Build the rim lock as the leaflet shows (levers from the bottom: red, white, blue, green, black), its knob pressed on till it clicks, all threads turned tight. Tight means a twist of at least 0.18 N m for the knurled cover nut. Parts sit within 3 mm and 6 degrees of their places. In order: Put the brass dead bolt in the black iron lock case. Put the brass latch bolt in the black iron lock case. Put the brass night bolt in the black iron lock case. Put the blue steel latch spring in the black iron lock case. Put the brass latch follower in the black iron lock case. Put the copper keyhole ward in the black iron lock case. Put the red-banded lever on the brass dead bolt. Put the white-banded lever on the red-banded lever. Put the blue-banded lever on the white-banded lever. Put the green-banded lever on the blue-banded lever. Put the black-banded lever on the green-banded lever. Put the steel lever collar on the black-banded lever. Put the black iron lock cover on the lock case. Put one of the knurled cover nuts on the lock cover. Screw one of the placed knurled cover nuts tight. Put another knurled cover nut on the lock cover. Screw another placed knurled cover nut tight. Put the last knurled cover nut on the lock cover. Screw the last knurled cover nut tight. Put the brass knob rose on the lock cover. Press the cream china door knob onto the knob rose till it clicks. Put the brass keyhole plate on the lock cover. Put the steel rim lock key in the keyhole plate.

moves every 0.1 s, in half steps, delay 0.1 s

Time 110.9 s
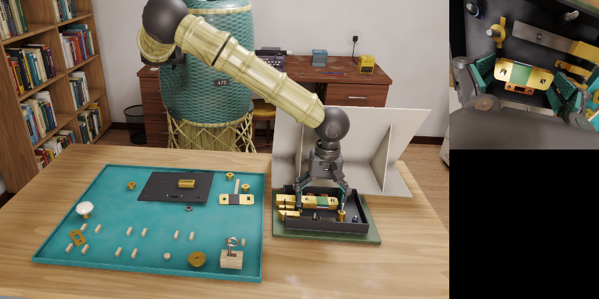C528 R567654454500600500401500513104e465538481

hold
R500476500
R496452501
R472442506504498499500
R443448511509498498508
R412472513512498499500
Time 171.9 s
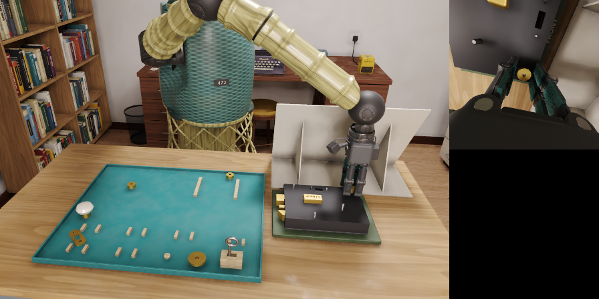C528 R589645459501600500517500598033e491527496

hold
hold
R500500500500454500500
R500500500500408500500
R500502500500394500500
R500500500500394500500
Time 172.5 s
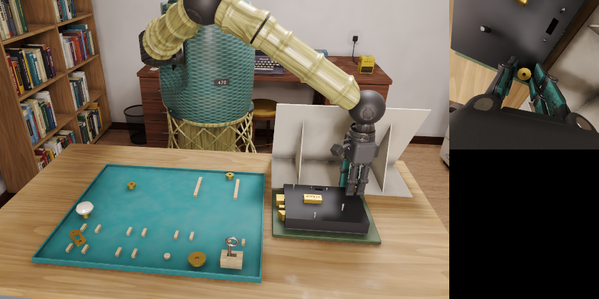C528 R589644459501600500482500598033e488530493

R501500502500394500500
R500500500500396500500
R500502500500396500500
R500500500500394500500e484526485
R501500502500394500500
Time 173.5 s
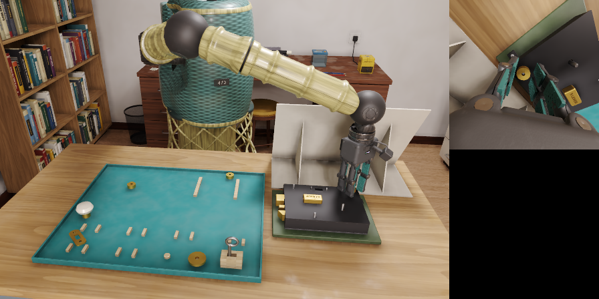C528 R589644459501600500420501440033e477548481

R498500501500398500500
R500500500500398500500
R500500500500398500500
R501500502500398500500
R500500500500400500500
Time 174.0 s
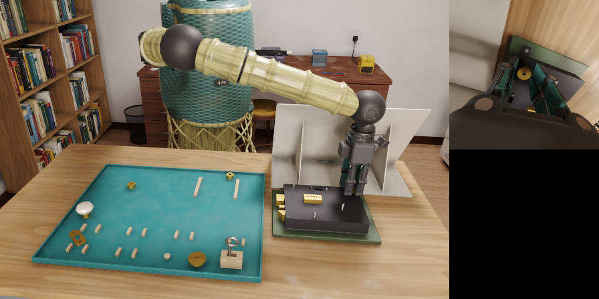C528 R589644459501600500505500400033e474555479

R500500500500400500500
R500500500500400500500
R500500500500398500500
R500500500500400500500
R501498502500400500500
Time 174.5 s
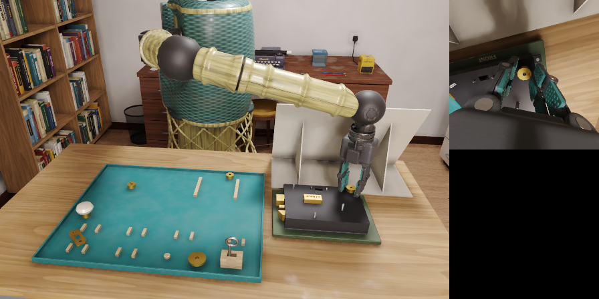C528 R589644459501600500586499448033e473561477

R501500502498400501500
R501500502500398500500
R500500500500398500500
R499500498500398500500
R498500501500398500500
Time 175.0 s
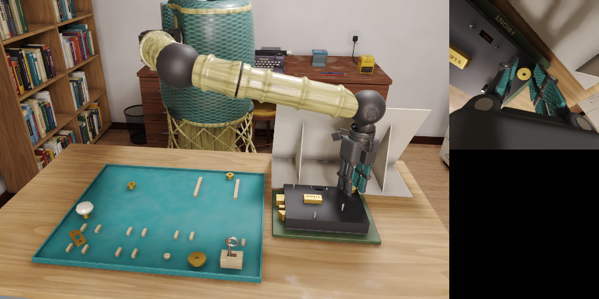C528 R589644459501600500591499542033e471566476

R500500503500400500500
R501500502498404501500
R502500499498432501500
R500500500500464500479
hold
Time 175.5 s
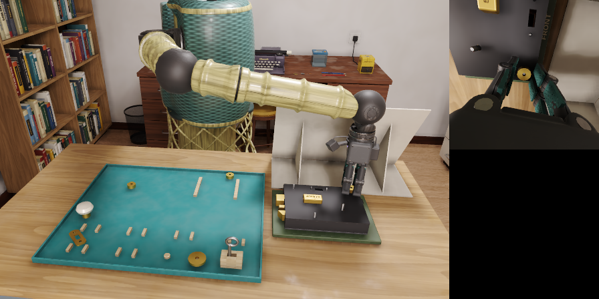C528 R589644459501600500527500596033e471569476

R500498500500504500500
R500498500500530500500
R500498500500556500500
R500498500500578500500
R500498500500592500500
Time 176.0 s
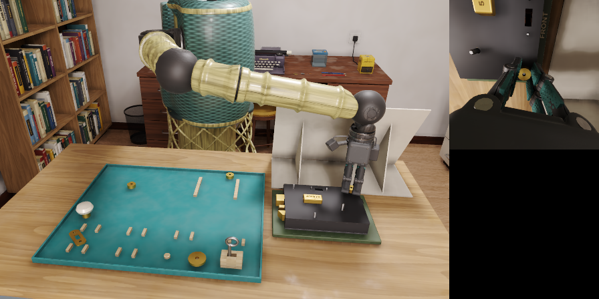C528 R589644459501600500542500591021e471568476

R500498500500598500500
R500498500500598500500
R500498500500598500500
R500498500500598500500
R500500500499598498500
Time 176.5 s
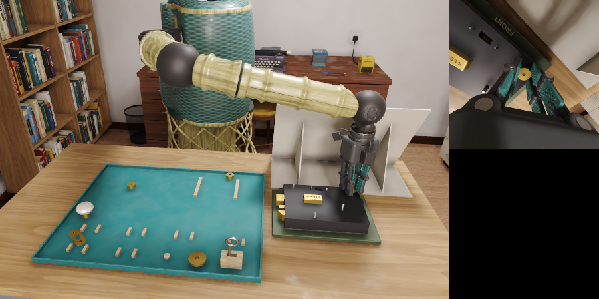C528 R589644459501600500598499521021e472564476

R500500500499598498500
R500500500500598500500
R500500500500598500500
R500500500500600500500
R500500500500600500500
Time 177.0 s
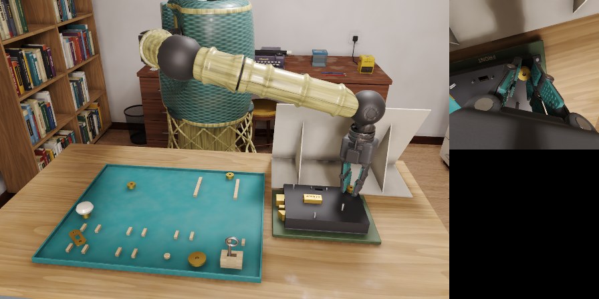C528 R589644459501600500574499433021e473560477

R500500500500604500500
R500500500500604500500
R500500500500602500500
R500500500500602500500
R500500500500604500500
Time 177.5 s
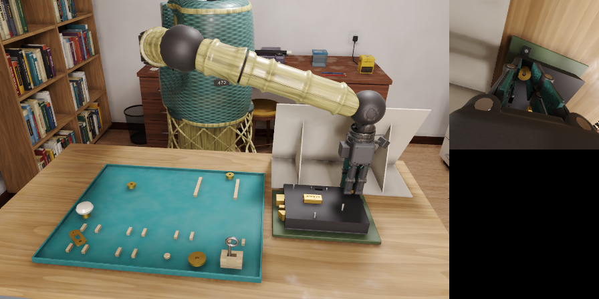C528 R589645459501600500485500401021e475554479

R500500500500604500500e511468512
R500500500500602500500
R500500500500604500500
R500500500500604500500
R500500500500602500500
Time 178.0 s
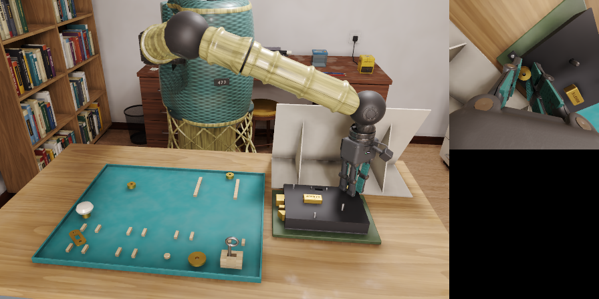C528 R589645459501600500408501460021e478547482

R500500500500602500500
R500500500498604501500
R500500500498604501500
R500500500500602500500e522462523
R500500500500604500500
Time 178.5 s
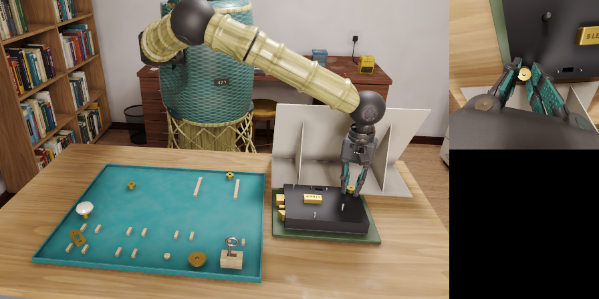C528 R589645459501600500416501555021e482539486

R500500500498604501500
R500500500498604501500
R500500500500602500500
R500500500500578500512e531468532
R499500498498536501500
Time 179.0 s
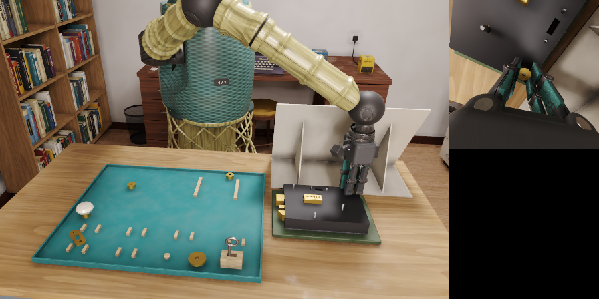C528 R589645459501600500501500600021e489529493

hold
R499498498500500500500
hold
hold
hold
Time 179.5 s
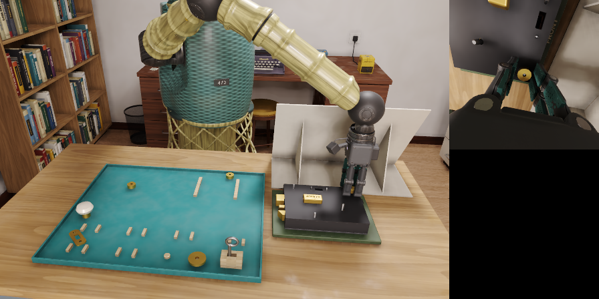C528 R589645459501600500517500599034e491527496

R501498502500458500500
R500500500500416500500
R499500498500402500500
R500500500500402500500
R501500502500400500500
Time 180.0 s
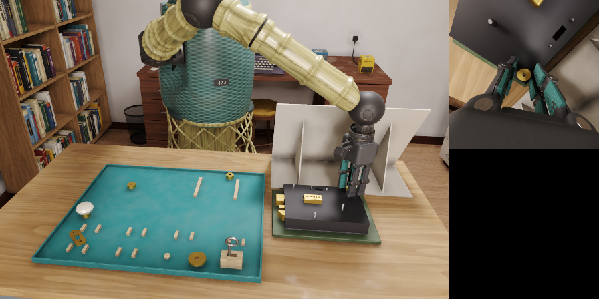C528 R589645459501600500467500594033e487531491

R501500502500402500500
R500500500500402500500
R500500500500400500500
R500502500500400500500
R501502502500402500500e489522488
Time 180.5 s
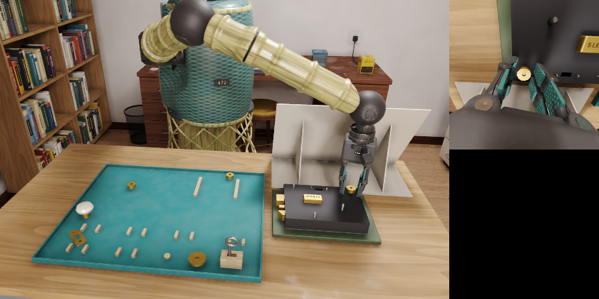C528 R589645459501600500404501527033e481541485

R500500503500402500500
R498498501499400498500
R500500500500402500500
R500500500500402500500
R501502502500400500500
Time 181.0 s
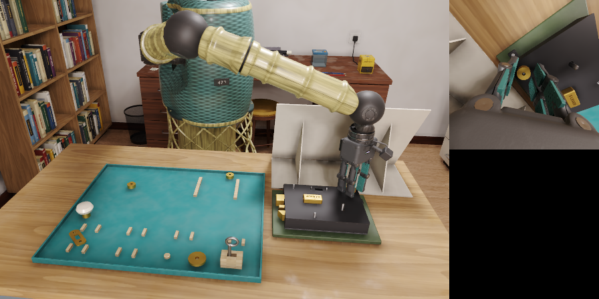C528 R589645459501600500422501437033e477548481

R500500500500400500500
R500498500500402500500
R500500500500400500500
R501500502500400500500
R500502500500402500500
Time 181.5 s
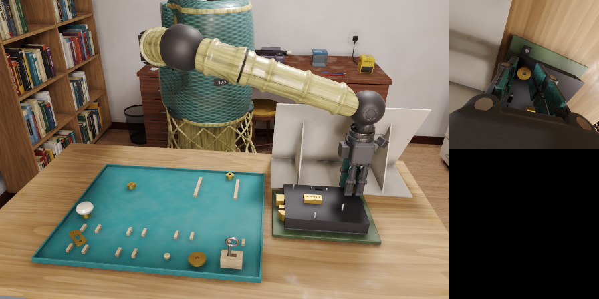C528 R589644459501600500507500400034e474555479

R500500500500402500500
R500500500500400500500
R501500502500402500500
R500500500498408501500
R500498500500434500500
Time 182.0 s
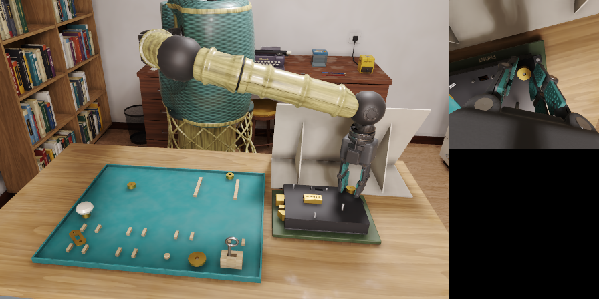C528 R589645459501600500586500448033e473561477

R498500501500464500479
hold
R501500502500504500500
R500500500500530500500
R500500500500556500500
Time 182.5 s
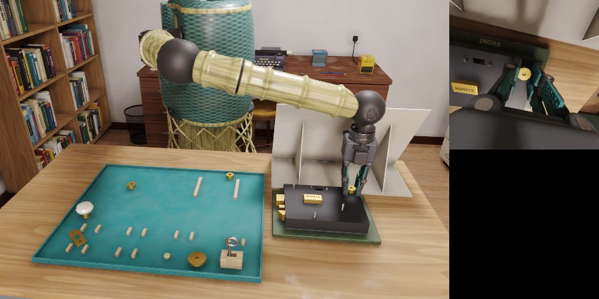C528 R589645459501600500597499477022e472562477

R500500500500576500500
R500500500500588500500
R500500500500592500500
R500500500500592500500
R500500500500594500500
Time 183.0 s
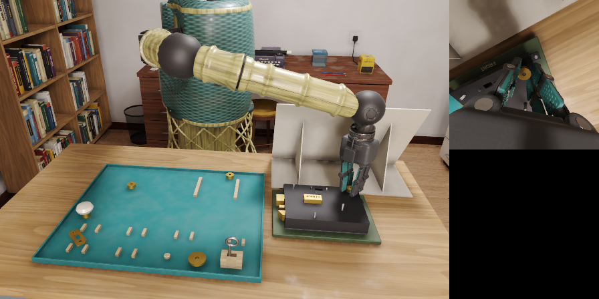C528 R589645459501600500558500419022e473559478

R500500500500594500500
R500500500500594500500
R500502500500588500500e507472510
R500502500500554500500
R500500500500520500500
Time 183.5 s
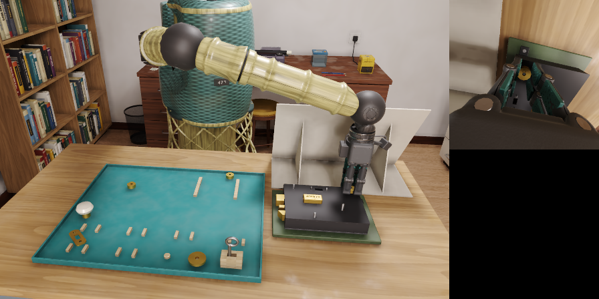C528 R589645459501600500474500403022e475553479

hold
hold
R500500500500502500511
hold
hold
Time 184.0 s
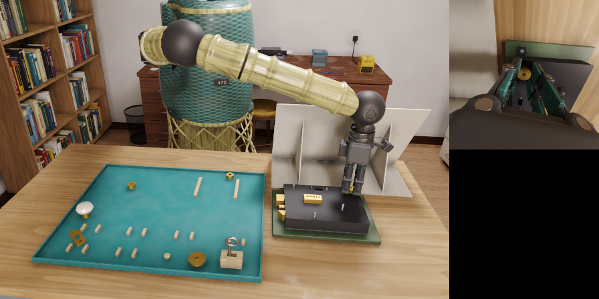C528 R589645459501600500467500406023e475552480

hold
hold
R500500500
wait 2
R496478501
R485460504500496500504
R460466507500482500500
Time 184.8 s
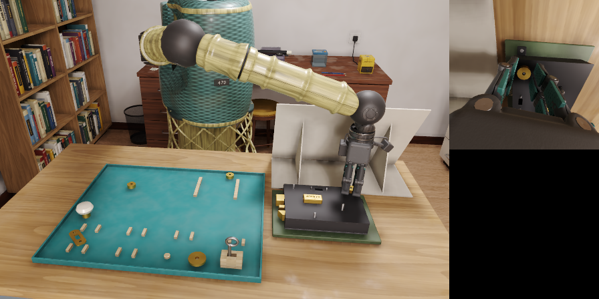C528 R589643459501600500466500406034e475551480

R436482511500468500500
R420494510500464500500
R418502511501464502500
R421504515501464502500
R421502515501464502500
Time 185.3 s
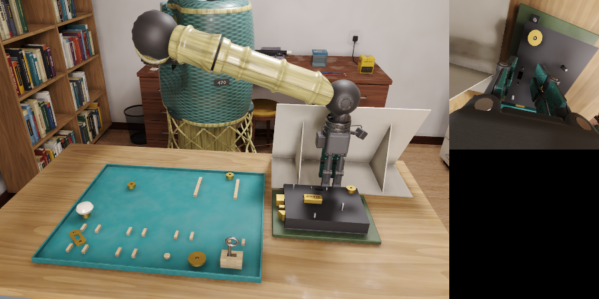C528 R572639462501600500493500400038e457546477

R420502513501464502500
R421504512501464502500
R422504513501464502500
R420504513501462502500
R421506515503462500500
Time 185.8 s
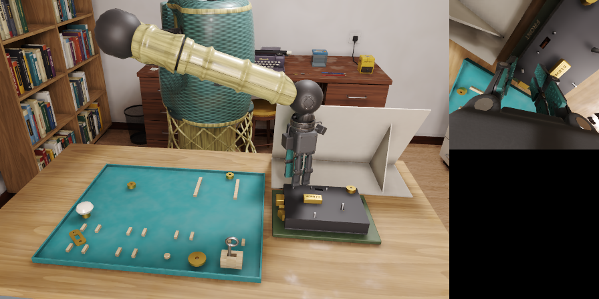C528 R550640465501600499528499404038e435545476

R420508517501464502500
R425512524501464502500
R430516533501464502500
R434520542501464502500e436514508
R437520550501464502500e442514509
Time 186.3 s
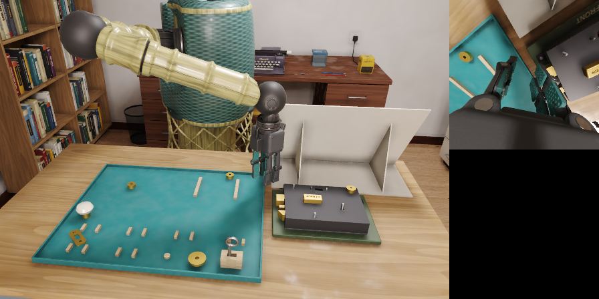C528 R528642471501600500560499420038e414546477

R441520552501464502500e446510511
R443518553501464502500e448510511
R443518553501464502500
R445518549501464502500
R456516541501464502500
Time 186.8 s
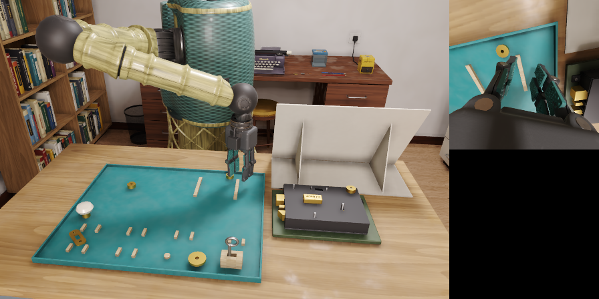C528 R511648485500600500584499445038e398549480

R470510527500466500500
R486506515500480500500
hold
R500500500501500502500
hold
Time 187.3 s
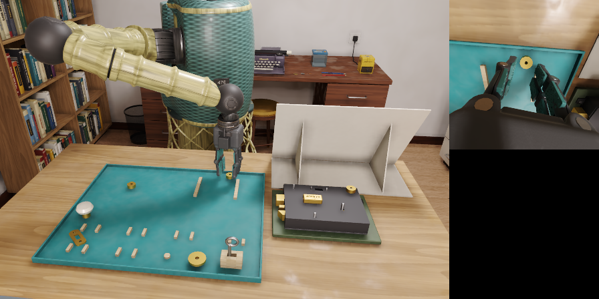C528 R504651492501600499594499466038e392550482

R500500500
R500510500
R500520500
R501520502
R501514502
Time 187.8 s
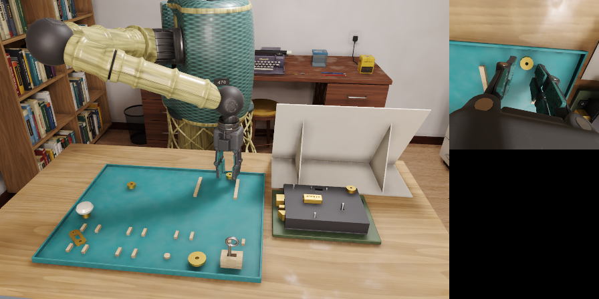C528 R504653492500600500594500466038e392551482

R500508500
R500502500
hold
R501498502502500499463
hold
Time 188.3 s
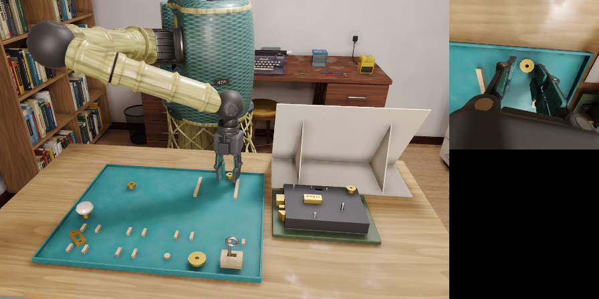C528 R504655492500600500594500466038e393552481

R500500500500500500500
hold
hold
hold
R505484496500496500500
R512468489500490500500
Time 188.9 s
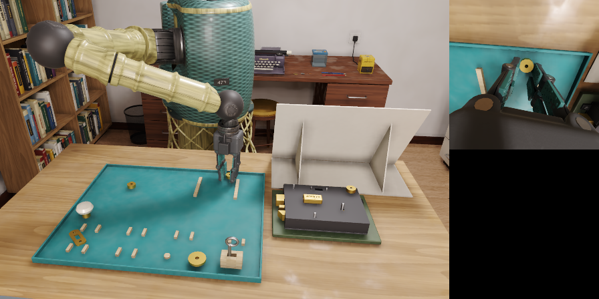C528 R504655492500600501594500466025e392553481

R528462471500478500500e516486498
R545468453500468500500e533494490
R557472442501464502500e546496485
R558474441498464501500e551498484
R559474443497464500500
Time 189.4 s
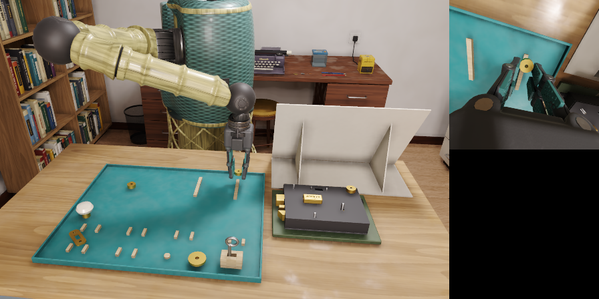C528 R513646482500600501599500488025e399550480

R558476444499466498500
R561476449500466500500
R566474455500464500500
R572474466499464498500
R578474474499464498500
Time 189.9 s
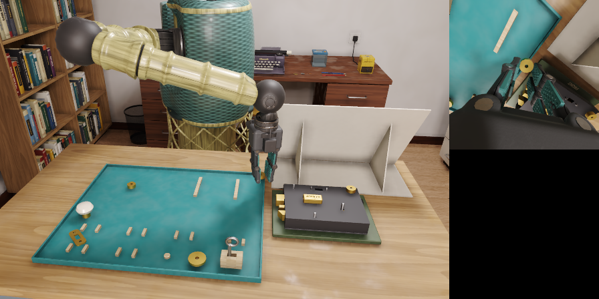C528 R530639468499600501597500523025e415550476

R578476481497466500500
R576476485497466500500
R560482490499464498500
R540488493499466498500
R519492496499480498500
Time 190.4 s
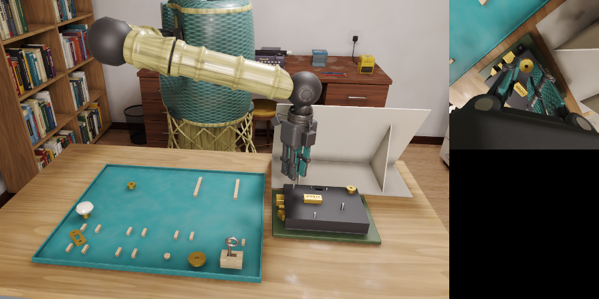C528 R550633462500600500584500554025e433550474

hold
hold
hold
R500520500
R500538500
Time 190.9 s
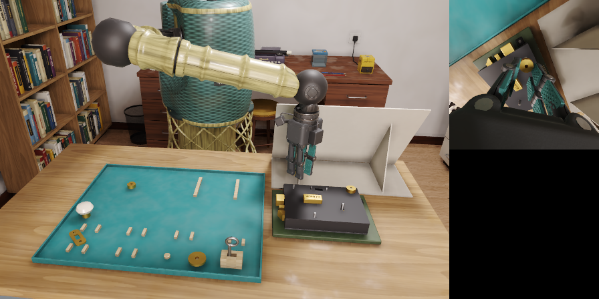C528 R553632462500600500579500562025e435550474

R500540500
R501534502
R501526502
R500520500
R498512501
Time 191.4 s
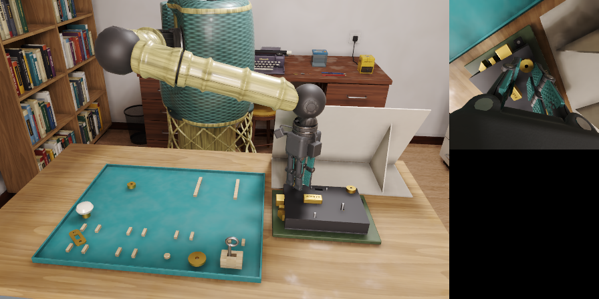C528 R553642462500600500579500562025e436555473

hold
hold
R500502500503500500510
R498500501503500500509
R495500506500500500500
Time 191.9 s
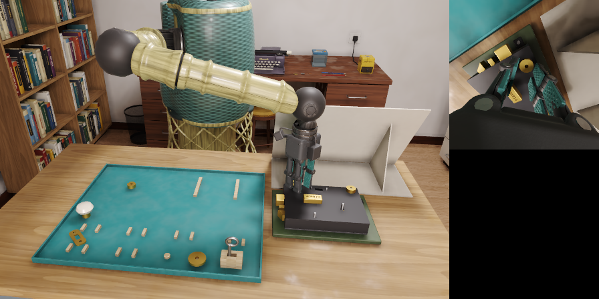C528 R553643462500600501579499561035e436556473

R491502512
R491504514
R492504513498500501500
R496502508
hold
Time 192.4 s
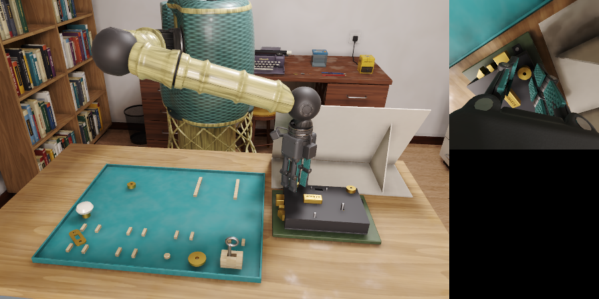C528 R550644465500600500579500562034e434555473

hold
R500498500500500500479
hold
hold
R500500500
hold
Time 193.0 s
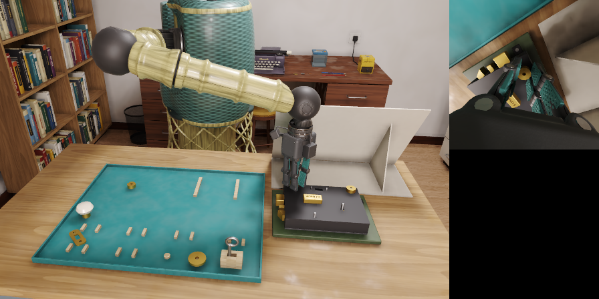C528 R550643465500600500579500561022e434555473

hold
hold
R500502500
hold
R500504500
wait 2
R500504500500542500500
R500504500500586500500e501494502
R500504500500600500500
R500504500500602500500
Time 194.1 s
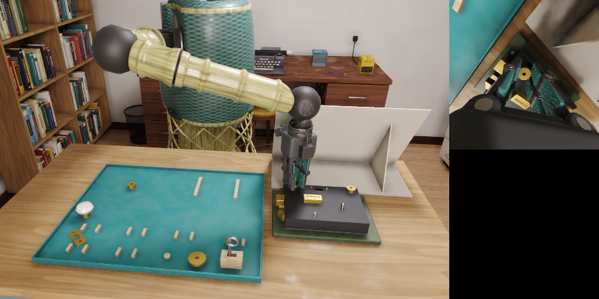C528 R550643465500600500597500525022e435554473

R500504500500602500500
R500504500497602500500
R500504500497602500500
R500504500500602500500
R500504500500602500500
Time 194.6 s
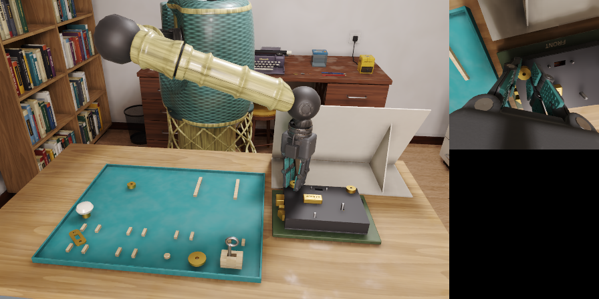C528 R550644465500600500575500434022e437548475

R500504500500602500500
R500504500498600501500
R500504500498602501500
R500504500497602500500
R500504500497602500500
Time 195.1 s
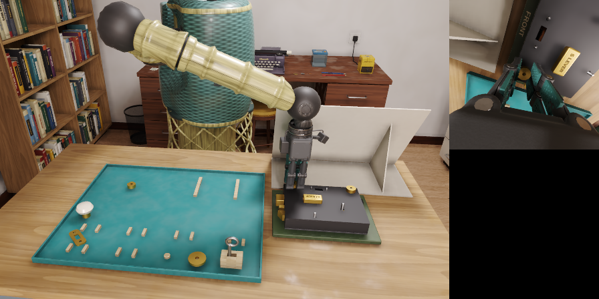C528 R550644465500600500489500401022e439541477

R500504500498604501500
R500504500500604500500
R500504500498606501500
R500504500498606501500
R500504500498606501500
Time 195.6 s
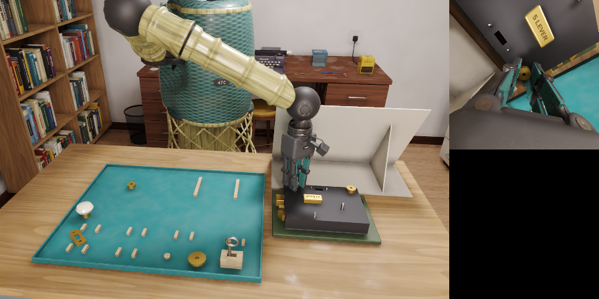C528 R550644465500600500411500455022e444533480

R500504500498606501500
R500504500498606501500
R500504500498606501500
R500504500498606501500
R500504500498604501500
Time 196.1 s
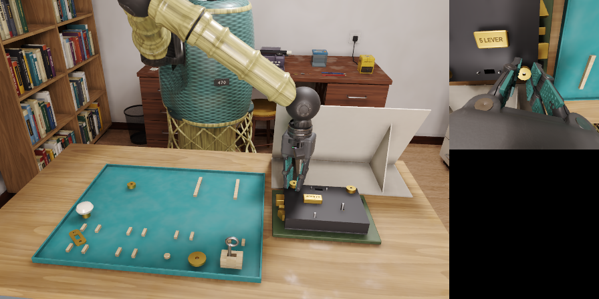C528 R550644465500600500415500553022e450522485

R500504500498604501500
R500504500498606501500
R500504500498598501500
R500504500498578501500
R500504500498562501500e544468532
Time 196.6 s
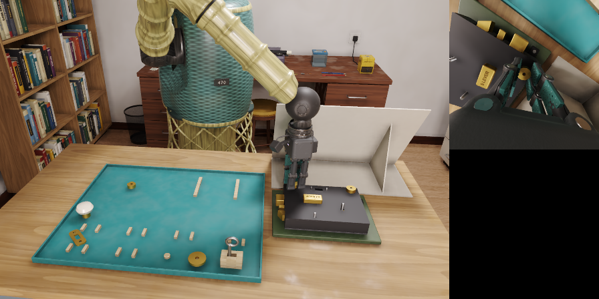C528 R550644465500600500495500600022e460512493

R498504501501554502500e576450558
R500502500498542501500e589448568
R500502500497522502500
hold
hold
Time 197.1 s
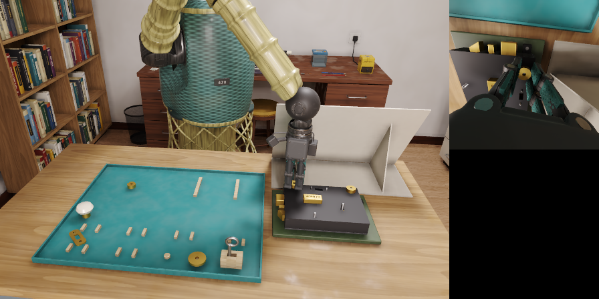C528 R550644465500600500532500595021e475502505

R499502498500498500512
hold
hold
hold
R501498502500480500500e496502498
